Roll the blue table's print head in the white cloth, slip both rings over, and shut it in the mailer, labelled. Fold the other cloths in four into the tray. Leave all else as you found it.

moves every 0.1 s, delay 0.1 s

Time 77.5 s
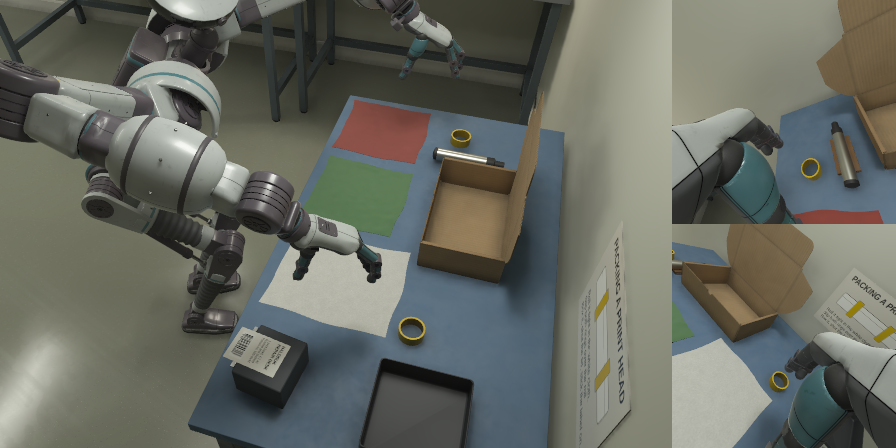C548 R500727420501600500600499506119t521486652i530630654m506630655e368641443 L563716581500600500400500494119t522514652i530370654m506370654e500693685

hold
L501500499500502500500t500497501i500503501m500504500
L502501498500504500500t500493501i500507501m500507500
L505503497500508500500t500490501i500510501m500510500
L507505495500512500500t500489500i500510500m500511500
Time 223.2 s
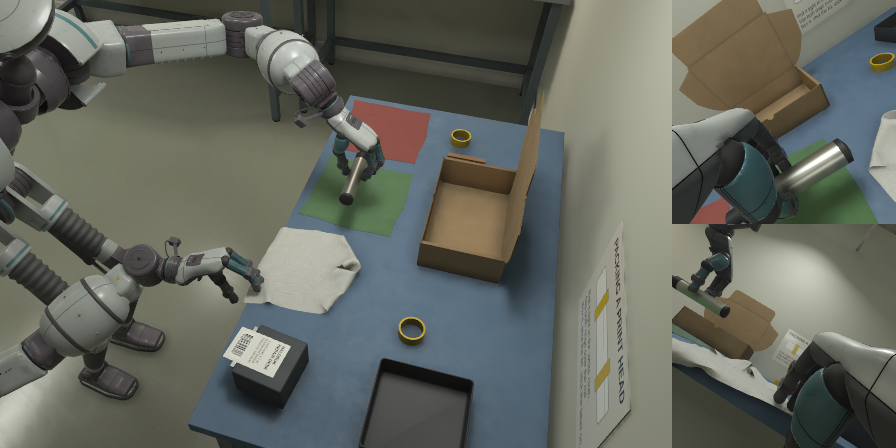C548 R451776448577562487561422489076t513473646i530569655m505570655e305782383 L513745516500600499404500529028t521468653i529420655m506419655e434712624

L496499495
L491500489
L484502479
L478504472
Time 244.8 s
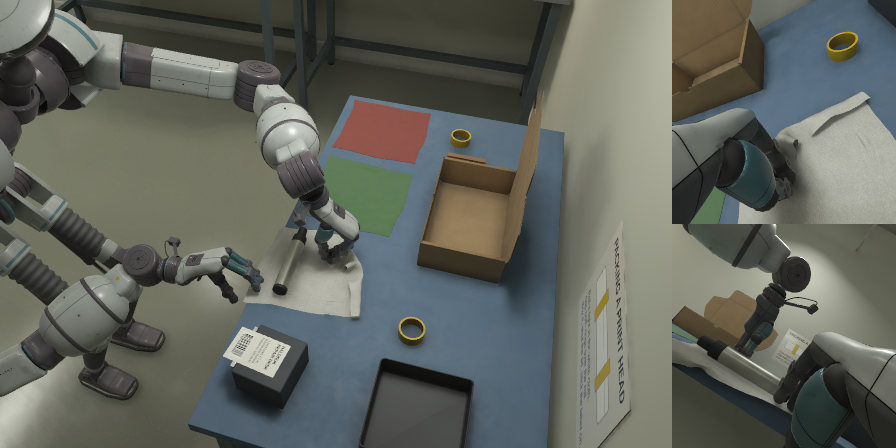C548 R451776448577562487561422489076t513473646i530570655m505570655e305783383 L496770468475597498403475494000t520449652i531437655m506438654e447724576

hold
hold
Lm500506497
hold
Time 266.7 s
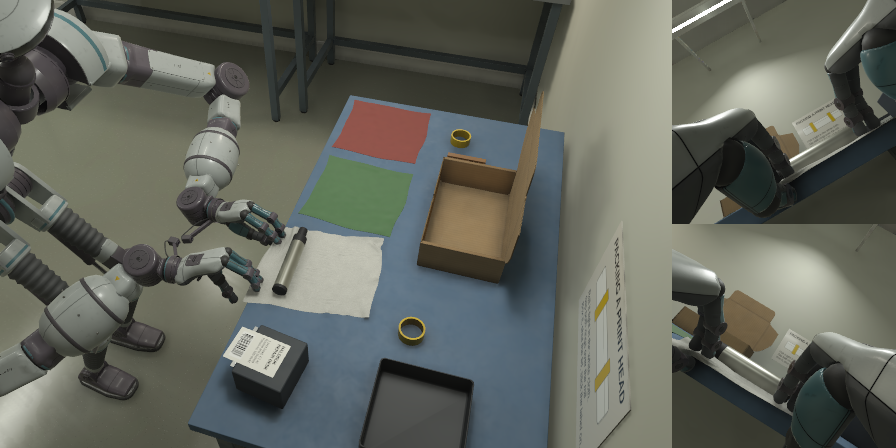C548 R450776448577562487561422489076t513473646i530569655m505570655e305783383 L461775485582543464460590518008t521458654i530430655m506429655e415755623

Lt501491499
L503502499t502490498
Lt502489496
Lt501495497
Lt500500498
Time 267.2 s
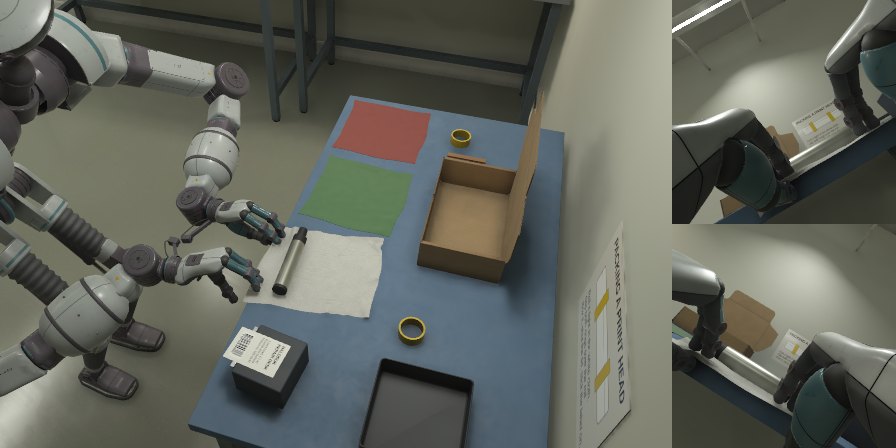C548 R450776448577562487561422489076t513473646i530569655m505570655e305783383 L461775485582544464460590518006t522455654i530429656m506429655e415755623

Lt500501497
Lt500499497
Lt500498498
Lt500496500
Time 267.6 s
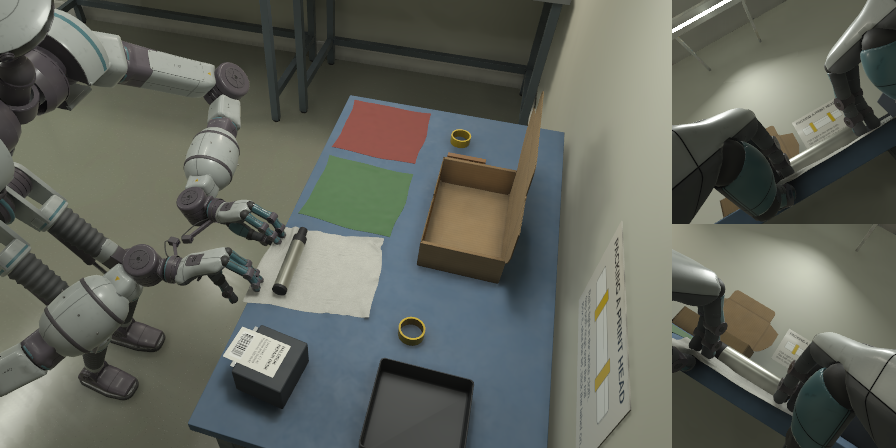C548 R450776448577562487561422489076t513473646i530569655m505570655e305783383 L461775485582543464460590517007t522457651i530430655m506429655e415755623

Lt500495501
Lt500496502
L503502499500500501500
L503501499501500502500t501496501
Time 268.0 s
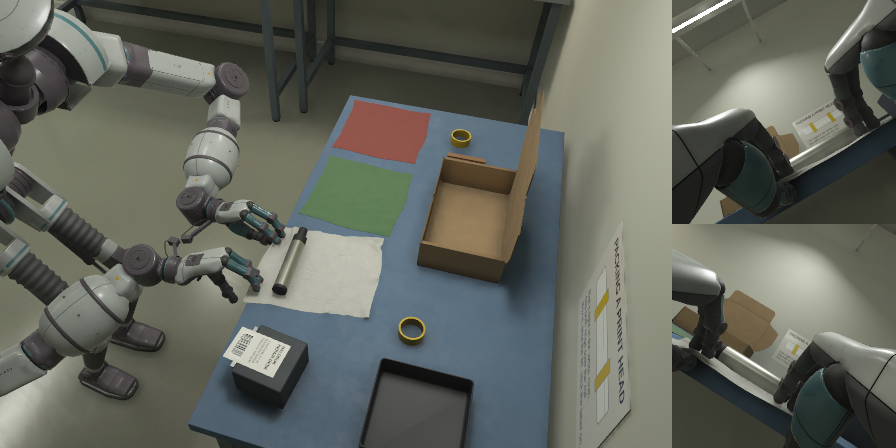C548 R450776448577562487561422489076t513473646i530569655m505570655e305783383 L461775485582544464460590517005t521455653i530430655m506429655e415755623

L504501499502500504500t501497501
L503500500503500505500t501498500
L503500500503500507500t501500499
L503500499503500507500t500504499e505491501
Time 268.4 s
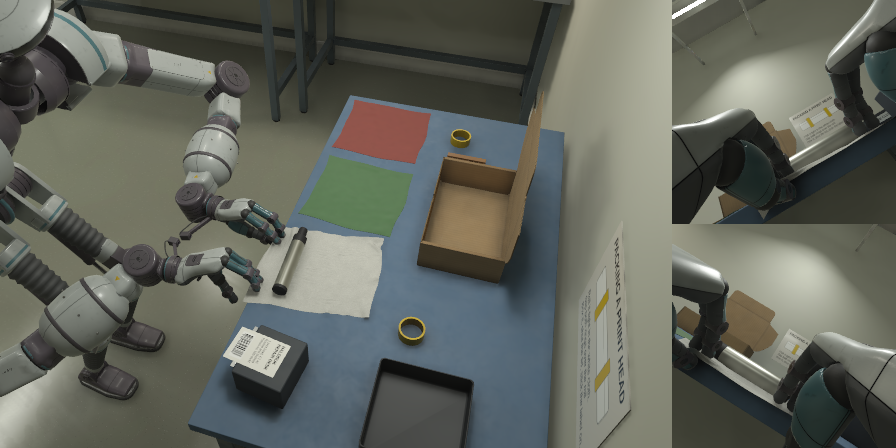C548 R450776448577562487561422489076t513473646i530569655m505570655e305783383 L461774485579550465454586520004t522454654i530430655m506430655e415754623

L502500500503500508500t500504498
L501500500503500508500t500504498
L499500500503500507500t499500499
L499500500503500507500
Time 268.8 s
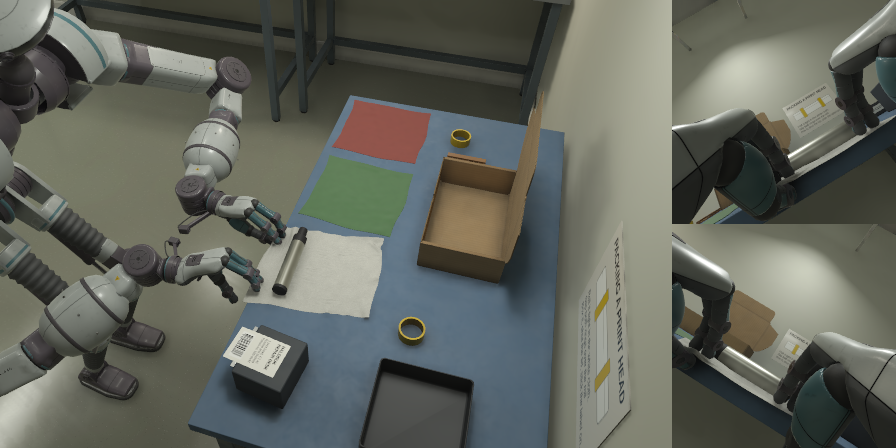C548 R450776448577562487561422489076t513473646i530569655m505570655e305782383 L461774485574559467446581523008t522458652i530430655m506429655e417751624

L499500501503500505500t499498501
L499501501502500504500t500498501
hold
hold
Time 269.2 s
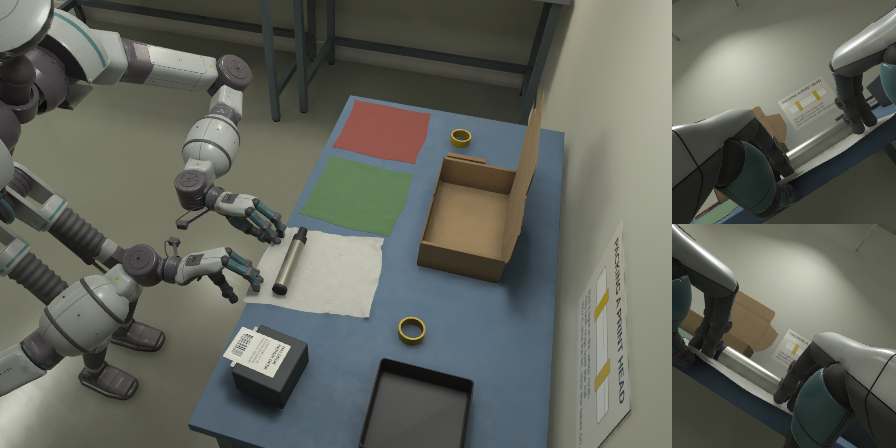C548 R450776448577562487561422489076t513473646i530569655m505570655e305782383 L460774485571563469442577526006t521456653i530430655m506429655e418750624

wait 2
Lt502487497
Lt504479493
Lt504481493
hold
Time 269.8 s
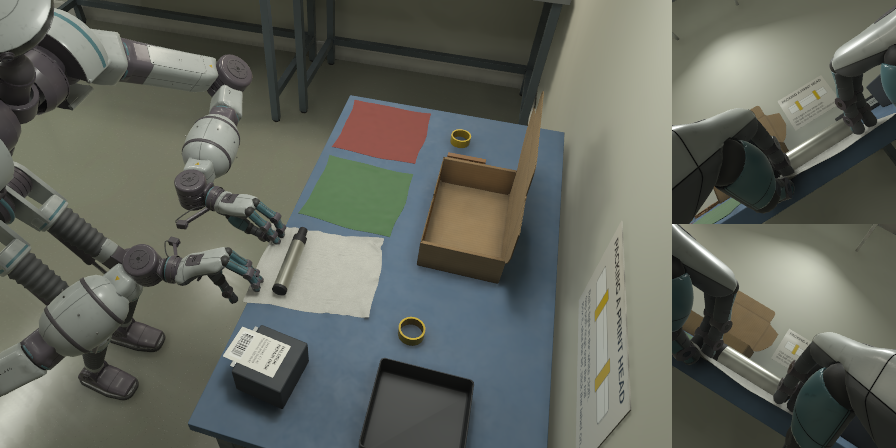C548 R450776448577562487561422489076t513473646i530569655m505570655e305782383 L460774485571563469442577526000t523445650i530428656m506429655e418750624

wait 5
R500501500
R499501500
R498501501500500501500
R498500501500500502500
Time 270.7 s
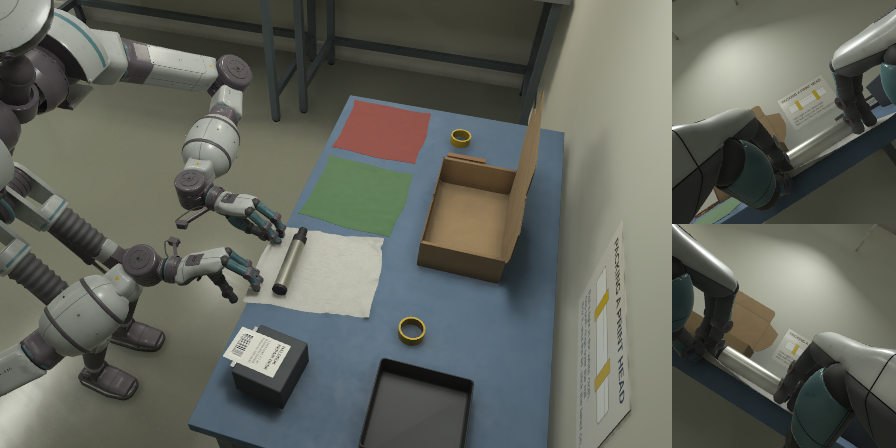C548 R450776448577562487561422489076t513473646i530569655m505570655e305782383 L460774485571563469442577526000t523442649i530426656m506429655e418750624

R498500501500500503500
hold
R499500500
hold
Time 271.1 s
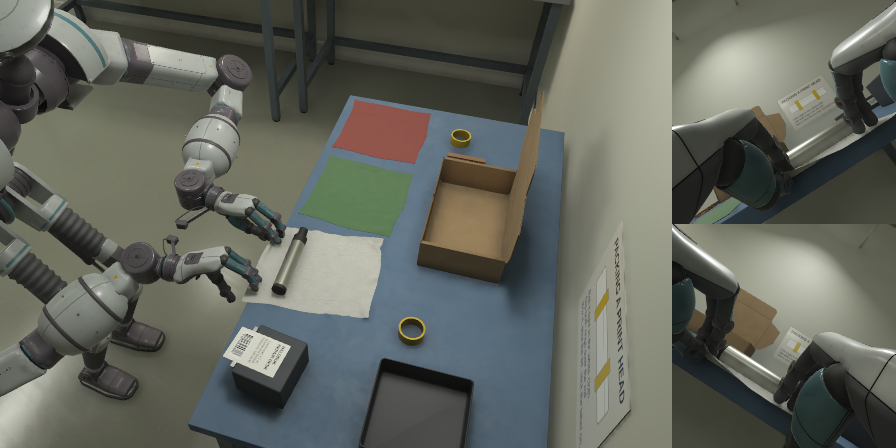C548 R449776448576564487563423490077t513473646i530570655m505570655e305782383 L460774485571563469442577526000t523442649i530426656m506428655e418750624

hold
hold
Rt501512505
Rt503516505
Rt504522507
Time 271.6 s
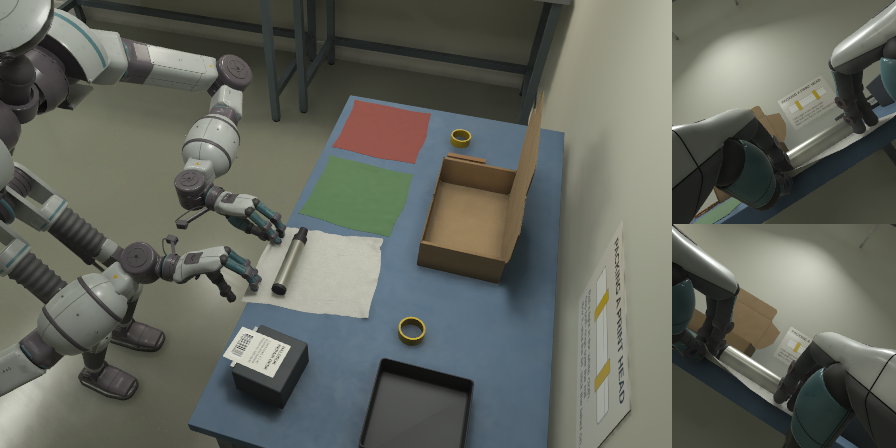C548 R449776448576564487563423490067t515482649i530570655m505570655e305782383 L460774485571563469442577526000t523442649i530426656m506429655e418750624

Rt504527506
Rt502525505
Rt502527502
Rt503528500
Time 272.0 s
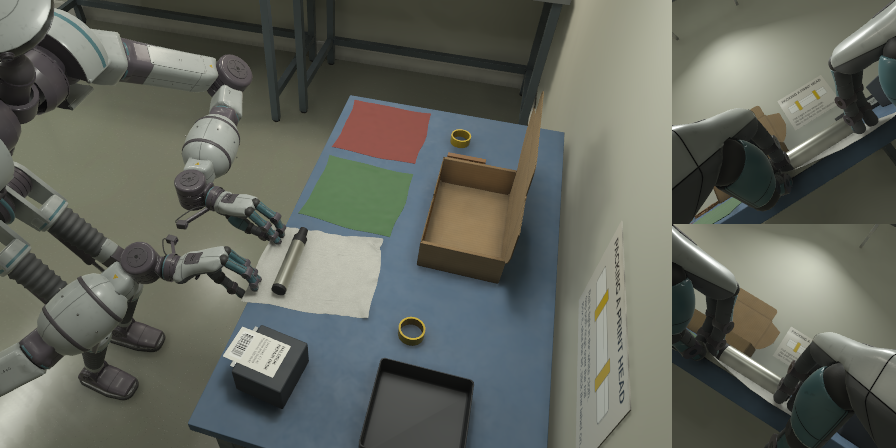C548 R449776448576564487563423490036t518513656i530570655m505570655e305782383 L460774485571563469442577526000t523442649i530426656m506429655e418750624

Rt504528498
Rt505527496
Rt505527493
Rt505525492
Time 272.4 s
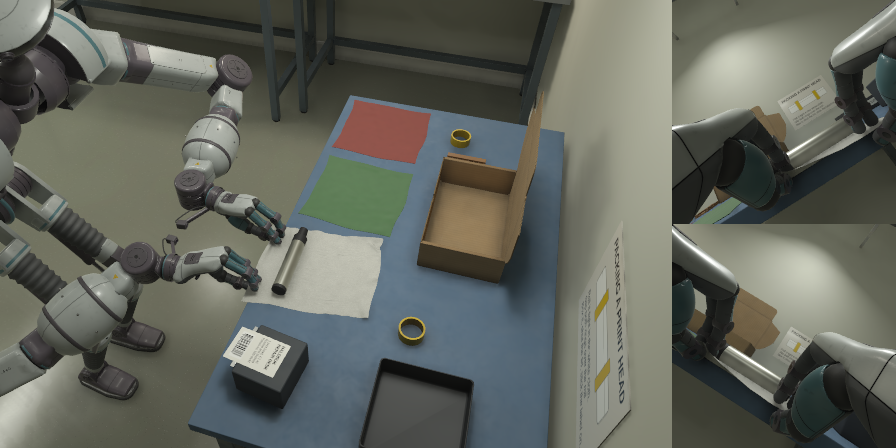C548 R449776448576564487563423490001t524548652i530570655m505570655e305782383 L460774485571563469442577526000t523442649i530426656m506429655e418750624

Rt503518494
hold
hold
hold
R500499500 L500500500
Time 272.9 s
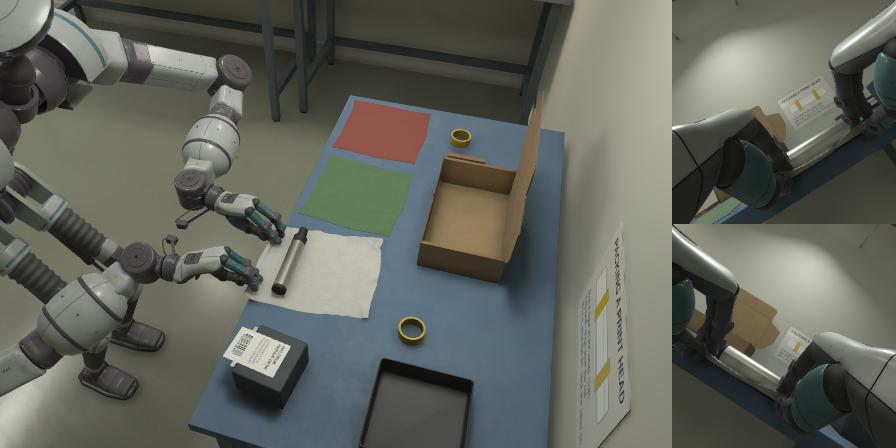C548 R449776448576564487563423490000t526558649i530574656m505570655e305782383 L460774485571563469442577526000t523442649i530426656m506429655e418750624

R500497500 L500497500
R501494500501500501500 L501493500500500501500
R501490500501500502500 L501489500501500502500e506492500
R503488498501500504500 L503486499501501504500e508488500
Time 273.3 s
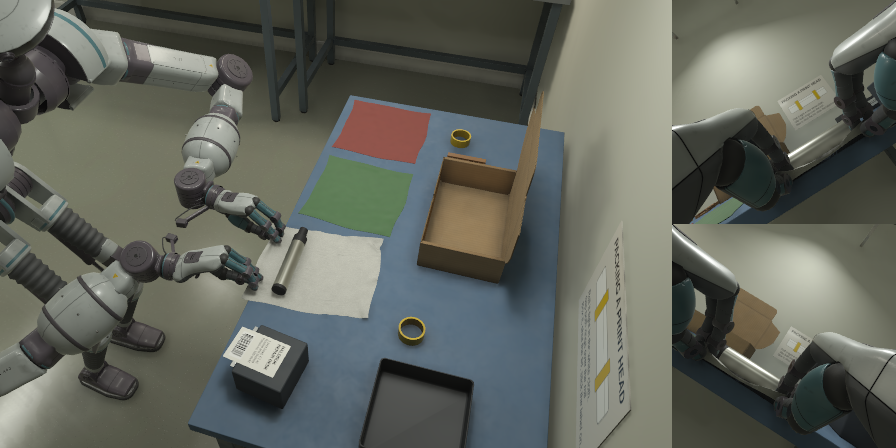C548 R449773448575565488564424489000t526558649i530574657m505569655e307781382 L460772485570564469441576526000t523442649i530426656m506431655e419748624

R505487498502499505500 L505486498502501506500e509486501
R508487496503499507500 L508486498502501508500e509484501
R509487497503498509500 L509486498502502509500
R510488496503498510500 L510487498502502510500
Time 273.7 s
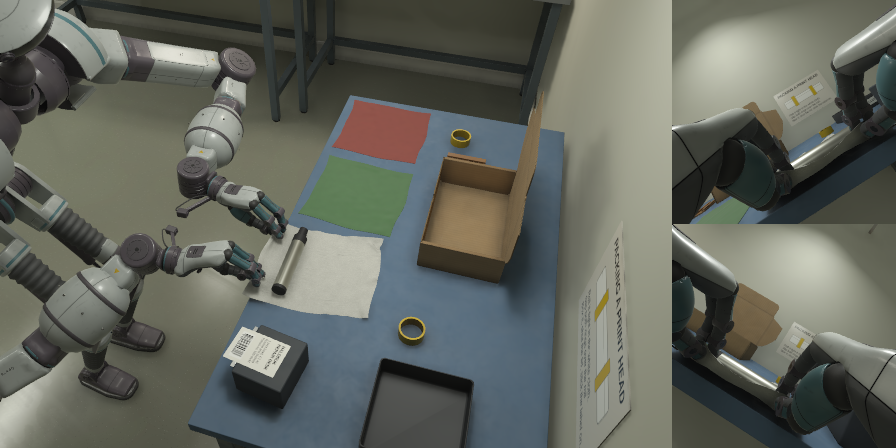C548 R452769447569572491571431487000t526558649i530574657m505569655e314777378 L463766484563572470434570529000t523442649i530426656m506431655e422742624

R511488497504498510500e525482487 L511488498502502511500
R511489496505498510500 L511489498502502511500
R512490495505498511500 L512489498502502511500
R513491495504498511500 L513490498502502512500
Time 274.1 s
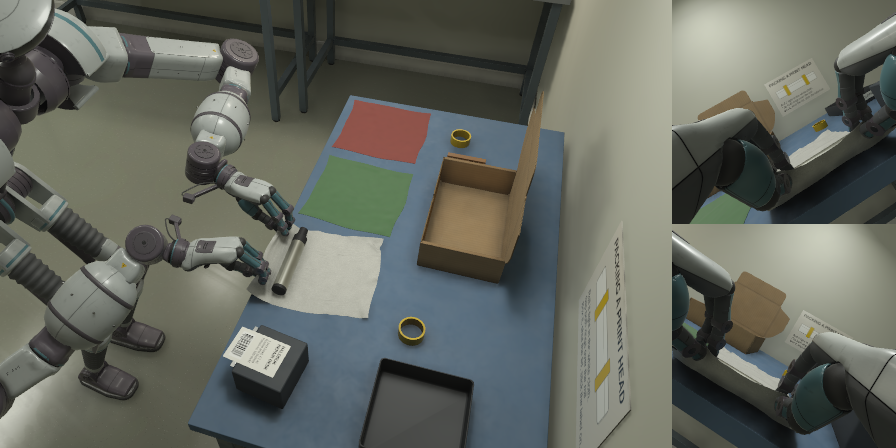C548 R456765446558581498580442486000t526558649i530575657m505569655e323770374 L467762484550581470426558533000t523442649i530426656m506431655e426735624

R513491495505498511500 L513491498502502512500
R513492495505498511500 L513491498502502512500e509479500
R513493495505498511500 L513492498501502512500e508480499
R514493495505499511500 L513492498501502512500e508480498
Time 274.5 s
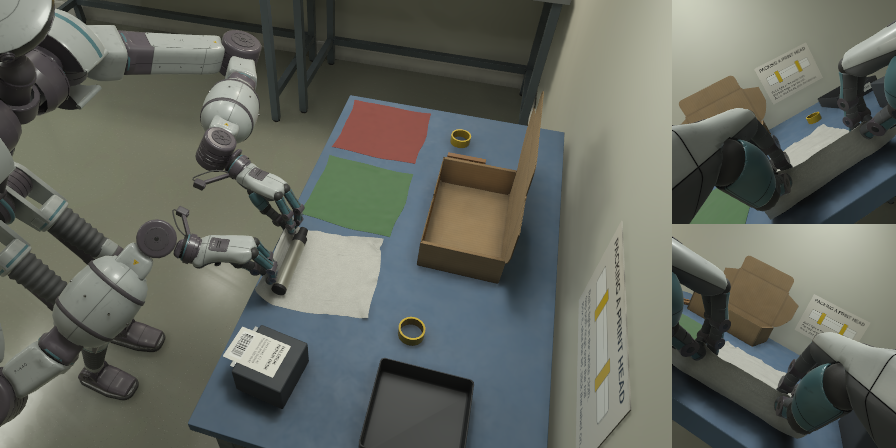C548 R461762445545589505589456485000t526558649i530575657m505569655e333764371 L471759483535589471418544536000t523442649i530426656m506431655e429727624

R514494495505499511500 L513494498502502512500
R515495495505499512500 L514494498502501512500
R515496495505499511500 L516495498502501512500
R516496496504499511500 L516496498502501512500
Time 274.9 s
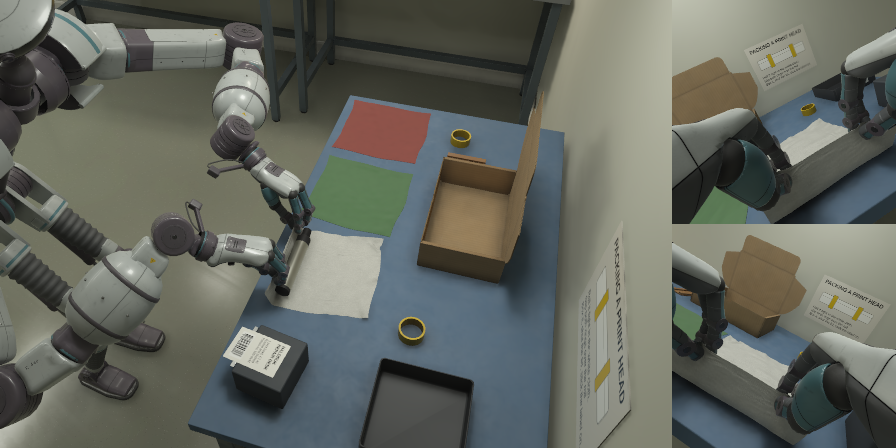C548 R466760443530594512595472484000t526559649i530575657m505569655e342759371 L476758482520594473412529539000t523442649i531426656m506431655e432721622

R516498496504500511500 L516498498503501512500
R516499496504500511500e523488504 L515499498503500511500
R515501495504500511500 L515500498503500511500
R515501495504500511500 L515501498502500512500
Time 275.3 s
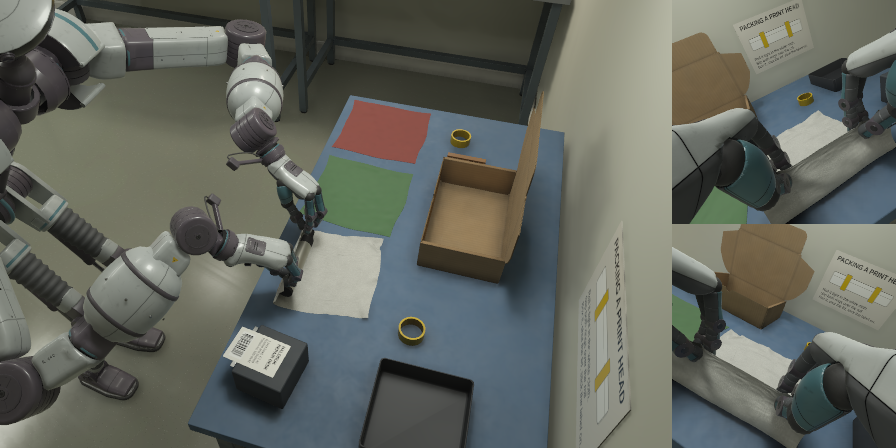C548 R471760442516597518598487483000t526559649i530575657m505569655e351754373 L481757481504597477409513540000t523442649i531426656m506431655e435717618

R515503497505500512500 L514502498503500512500
R513504497504500512500 L512504498503500512500e508492487
R511504497504500512500 L511504498503500512500e508492487
R509506497504500512500 L509505499503500512500
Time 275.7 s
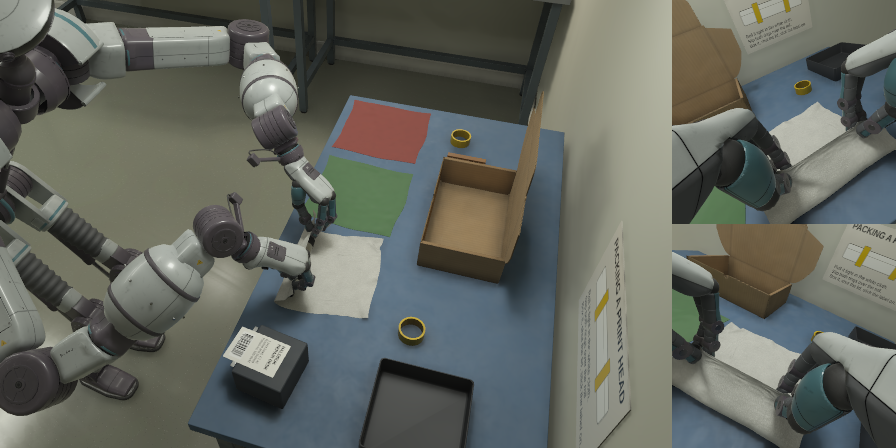C548 R476761442499597524598505483000t526559649i531575657m505569655e360752376 L486759480487597480409496540000t523442649i531426656m506431655e438714613

R508506497503500512500 L507506498503500512500
R507506498503500511500 L507506499504499511500
R506505498503501510500 L506506499504499510500
R504505498502501508500 L504504499503500508500
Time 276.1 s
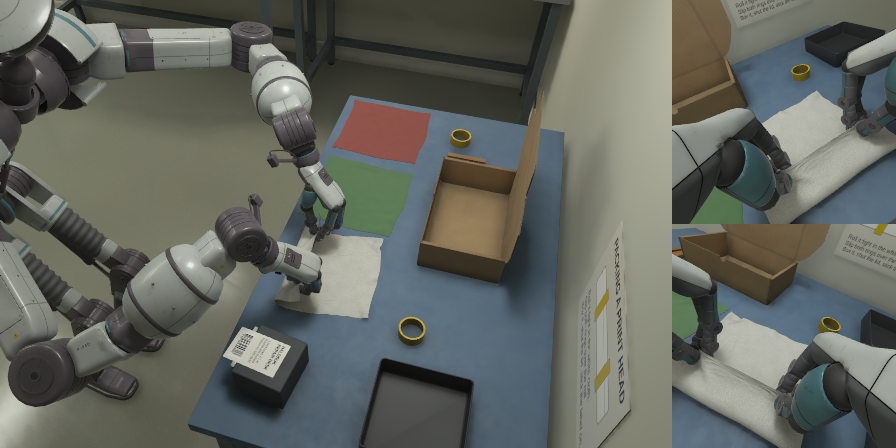C548 R478764441484594529596521484000t526559649i531575657m505569655e366750380 L488761480472595485410480539000t523442649i531426656m506431655e441714607

R503502498501500505500 L503503500501500506500
R501501500501500502500
R500500500
hold
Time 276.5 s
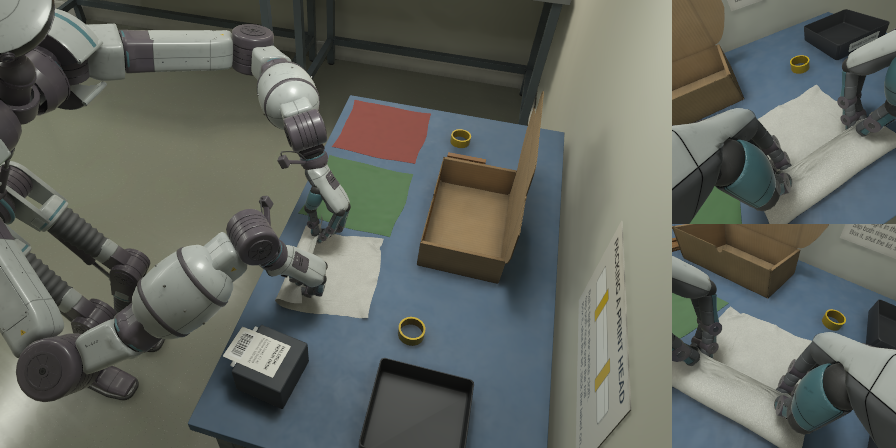C548 R478764441480593530595526484000t526559649i531575657m505569655e368749381 L488762480467593486412474539000t523442649i531426656m506431655e442714606

L500500500
hold
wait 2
Lt498512504i499494500m500494499
hold
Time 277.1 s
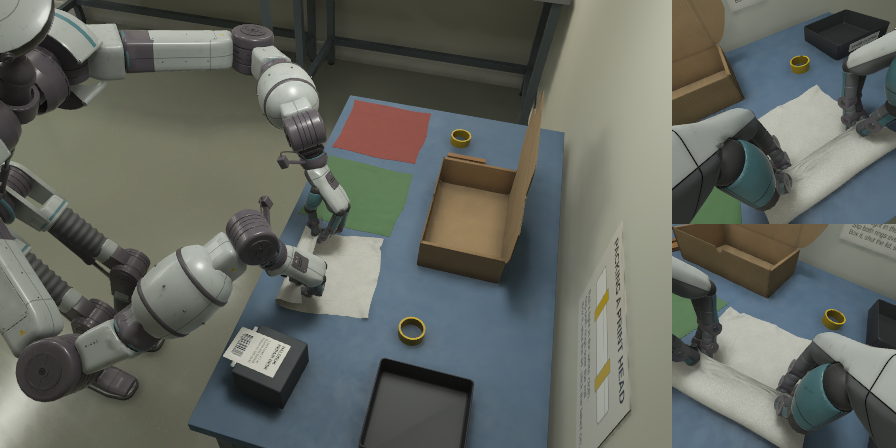C548 R478764441480593530595526484000t526559649i531575657m505569655e368749381 L488762480467593486412475539000t523442649i531425656m506431655e442714606

Li499494500m500494500
Li499494499m500494499
Li500494499m500494499
Li500494500m500493500
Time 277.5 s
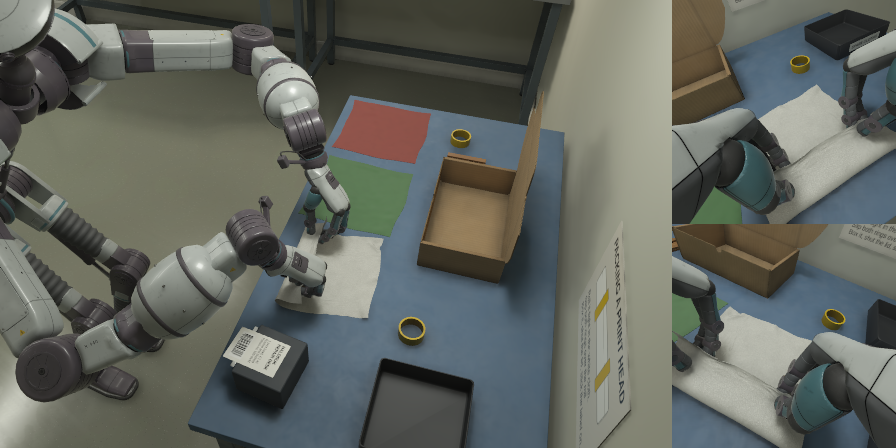C548 R478764441480593530595526484000t526559649i530575657m505569655e368749381 L488762480467593486412475539012t521453653i529418656m506423653e442714606

Li500494499m500492501
Li500494499m500491501
Li500494499m500491501
Li500492500m500491501
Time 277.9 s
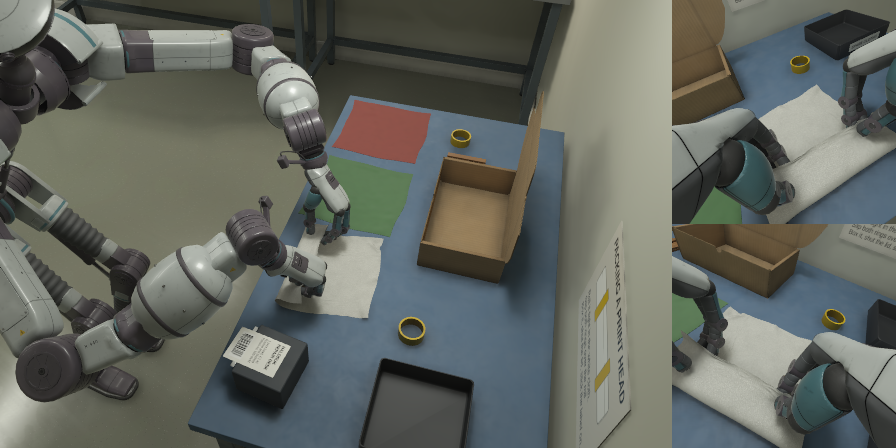C548 R478764441480593530595526484000t526559649i530575657m505569655e368749381 L488762480467593486412475539022t521453653i529410655m506412654e442714606

Li500492500m500491500
Lm500492500
hold
Lm500498500
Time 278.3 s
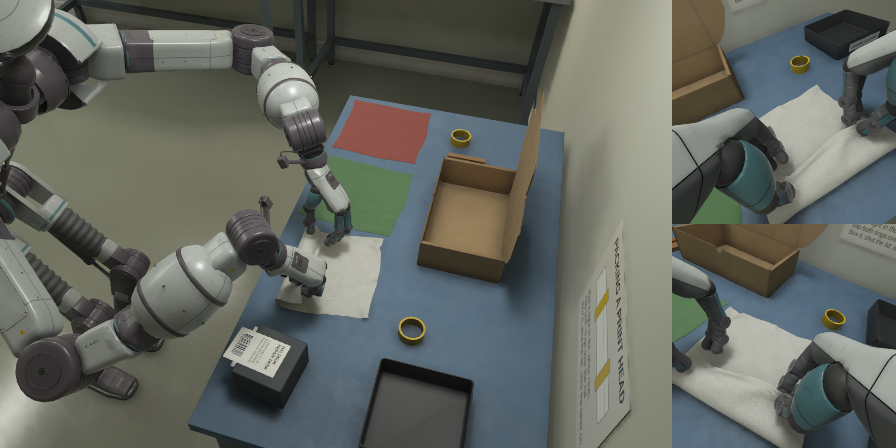C548 R478764441480593530595526484000t526559649i530575657m505569655e368749381 L488762480467593486412475539031t521454653i529402655m506402654e442714606

Rt498487504i499507500m500508499
Rt498487505m501508500
Ri499507500m501508499
Ri500507500m500508499
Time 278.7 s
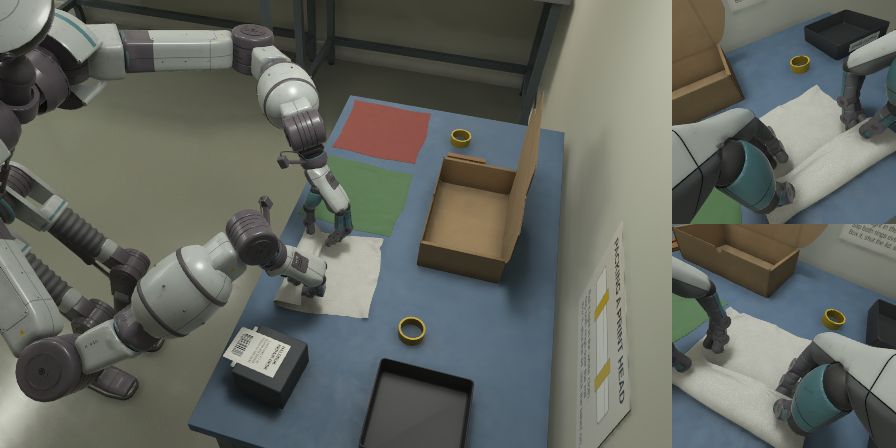C548 R478764441480593530595526484009t524549653i530581657m506576654e368749381 L488762480467593486412475539032t521454653i529401655m506401654e442714606

Ri500507499m500508499
Ri500507500m500510501
Ri500507499m500511501
Ri500507499m500511501
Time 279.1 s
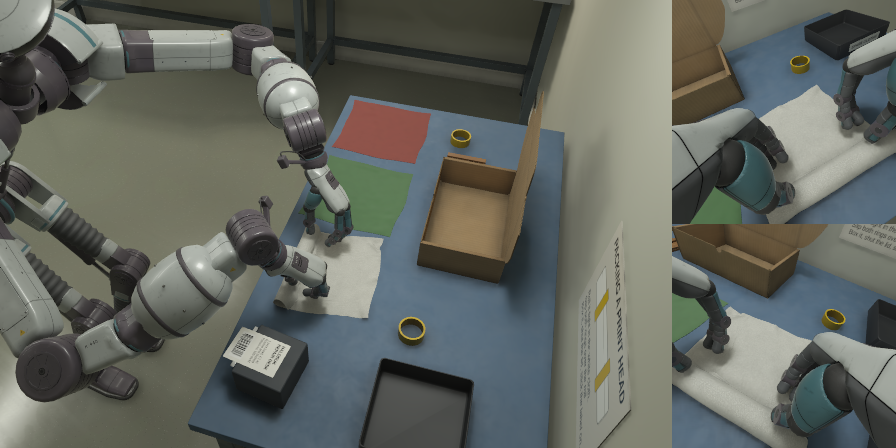C548 R478764441480593530595526484021t524546654i530589656m506586654e368749381 L488762480467593486412475539032t521454653i529401655m506401654e442714606

Ri500507499m500511501
Ri500507499m500507500
hold
hold
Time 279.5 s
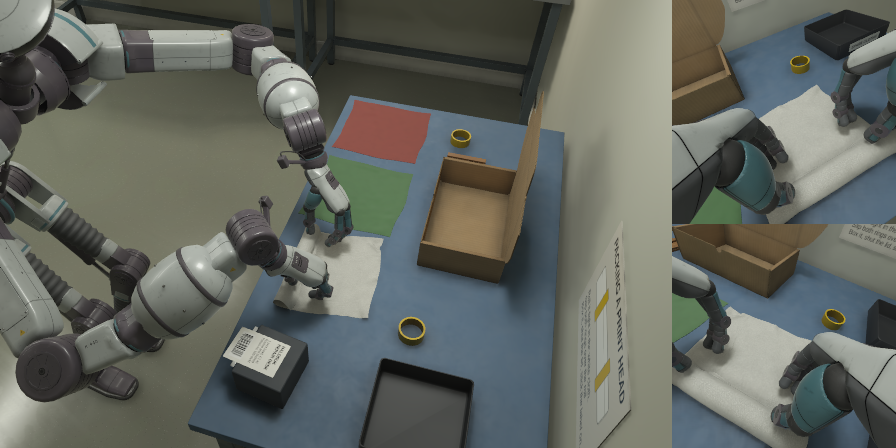C548 R478764441480593530595526484031t524546654i530598655m506598655e368749381 L488762480467593486412475539032t521454653i529401655m506401654e442714606

Rm500501500
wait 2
R501499500 L501498500
R501497499 L501496500
R501492499 L502492500
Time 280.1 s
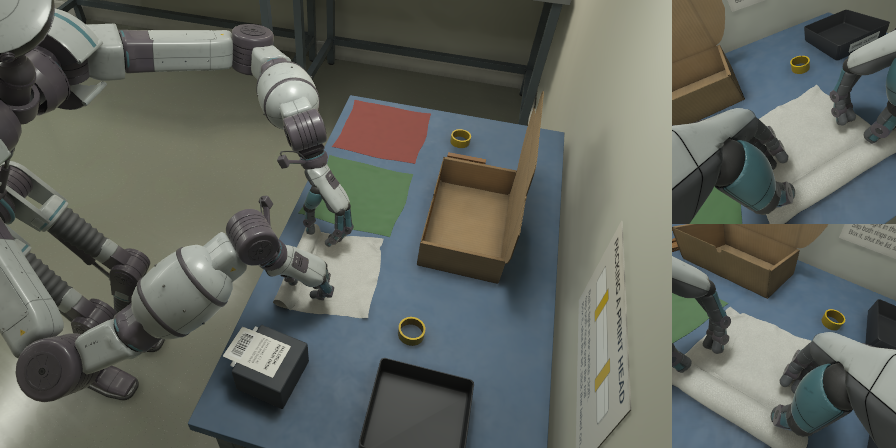C548 R479764441480593530595526484033t524546654i530599655m506599654e369749381 L488761480467593486412475539032t521454653i529401655m506401654e442714606

R501489499499500499500 L502490501
R500485500498500497500 L504487501501500499500
R499483501497500495500 L505486501501500497500
R497482501496499492500 L506485501501501496500e502489500
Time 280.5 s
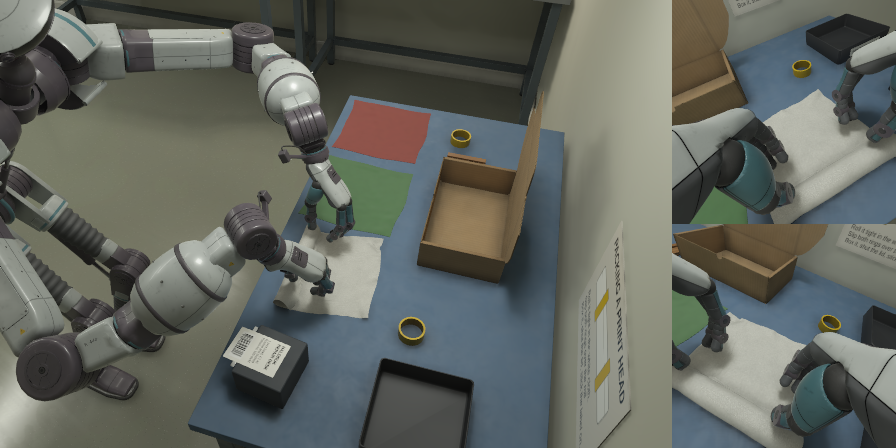C548 R479758440483594528596522483033t524546654i530599655m506599654e369747380 L490756480468594486411476539032t521454653i529401655m506401654e442712605

R495482502495499490500 L506485502500501496500e501489502
R494483502494499489500 L506487502500500496500
R495484502494500489500 L505488501500500495500
R496488502495500491500e493497492 L504491500501501496500
